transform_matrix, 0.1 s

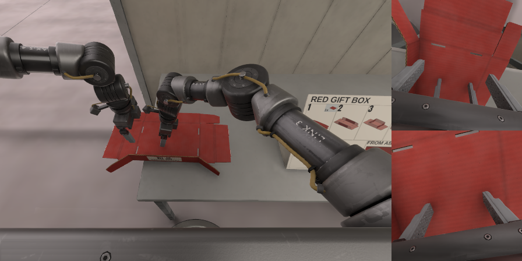R 538 143 817, 0 26 -96, 100 -1 0, 89. L 512 238 916, 10 0 -100, 100 -1 10, 110. Base. Head 0 55. Camera 122 0 1445, 57 0 -82, 0 -100 0
right matrix: 0.007 1.000 0.005 0.538 0.965 -0.008 0.264 0.143 0.264 0.003 -0.965 0.817; gripper: 0.089
left matrix: 0.012 0.995 0.095 0.512 1.000 -0.012 0.003 0.238 0.004 0.095 -0.995 0.916; gripper: 0.110
base: 0.000 0.000 0.000
head: -0.001 0.959

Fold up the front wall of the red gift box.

right matrix: -0.010 1.000 0.000 0.510 0.965 0.010 0.263 0.143 0.263 0.002 -0.965 0.809; gripper: 0.090
left matrix: 0.013 0.999 -0.053 0.537 1.000 -0.013 0.003 0.239 0.002 -0.053 -0.999 0.910
